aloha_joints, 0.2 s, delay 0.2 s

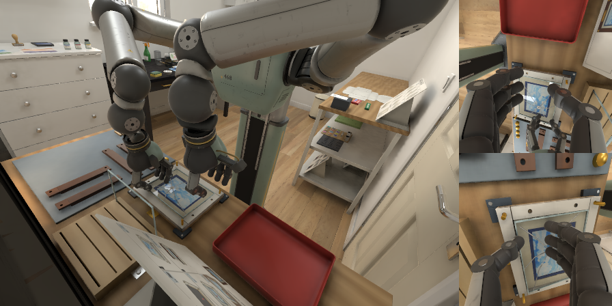R joints 104 8 -116 86 -70 28 -13, 494 -29 52, -23 -1 -97, -97 0 23, 30, tips 0 -26 146, 23 22 146, 0 22 146, -23 22 147. L joints 122 28 -124 103 -72 38 -21, 472 169 153, -26 0 -96, 96 0 -26, 35, tips 0 28 145, 23 -26 146, 0 -25 147, -23 -26 147. Torso joints 690. Base. Camera 763 404 498, -69 -46 -56, -60 79 11
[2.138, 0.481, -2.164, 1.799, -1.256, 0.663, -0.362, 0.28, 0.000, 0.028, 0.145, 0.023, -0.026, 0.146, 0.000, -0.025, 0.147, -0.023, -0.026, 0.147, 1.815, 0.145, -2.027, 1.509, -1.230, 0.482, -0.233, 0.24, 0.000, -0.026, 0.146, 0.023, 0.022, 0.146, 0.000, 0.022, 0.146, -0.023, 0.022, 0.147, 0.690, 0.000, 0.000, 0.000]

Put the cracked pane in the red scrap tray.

[2.099, 0.375, -2.189, 1.635, -1.292, 0.784, -0.452, 0.28, 0.000, 0.029, 0.145, 0.023, -0.026, 0.147, 0.000, -0.026, 0.147, -0.023, -0.026, 0.147, 1.869, 0.203, -1.972, 1.669, -1.232, 0.384, -0.125, 0.12, 0.000, -0.016, 0.143, 0.023, 0.022, 0.147, 0.000, 0.022, 0.147, -0.023, 0.022, 0.147, 0.690, 0.000, 0.000, 0.000]
